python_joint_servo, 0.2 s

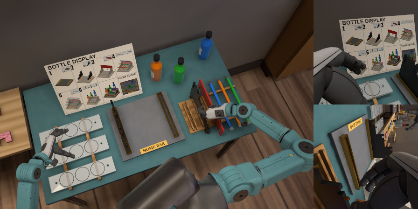R joints -23 80 5 109 121 -30 -117, 432 -378 151, 64 -2 -77, 3 100 -1, 32, tips 15 24 125, 21 70 125, 4 71 125. L joints 15 55 -3 116 75 -60 36, 474 264 241, 0 -64 -77, -100 1 0, 96, tips 15 12 123, 21 -106 124, 4 -106 125. Torso joints 314. Base. Camera 32 51 1493, 35 -15 -93, -37 -93 1
right.servo_j([-0.400, 1.396, 0.088, 1.909, 2.104, -0.524, -2.038])
right.gripper.move(0.032)
right.move_thumb(0.015, 0.024, 0.125)
right.move_index(0.021, 0.070, 0.125)
right.move_middle(0.004, 0.071, 0.125)
left.servo_j([0.256, 0.952, -0.049, 2.020, 1.311, -1.039, 0.622])
left.gripper.move(0.096)
left.move_thumb(0.015, 0.012, 0.123)
left.move_index(0.021, -0.106, 0.124)
left.move_middle(0.004, -0.106, 0.125)
torso.move(0.314)
base.move(0.000, 0.000, 0.000)

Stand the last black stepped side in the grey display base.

right.servo_j([-0.131, 1.342, -0.160, 1.836, 2.061, -0.557, -2.039])
right.gripper.move(0.031)
left.servo_j([0.257, 0.952, -0.050, 2.020, 1.311, -1.040, 0.623])
